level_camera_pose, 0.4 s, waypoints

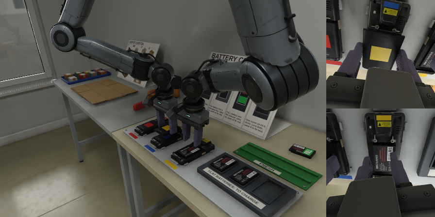R 65 432 716, -6 99 11, 71 12 -70, 36. L -17 432 820, 0 100 0, 58 0 -82, 66. Base. Camera 489, -3 40 92, 100 8 0
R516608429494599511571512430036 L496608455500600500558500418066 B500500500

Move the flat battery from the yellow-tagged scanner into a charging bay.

R513608426500600500558500418058 L496608455500600500558500418056
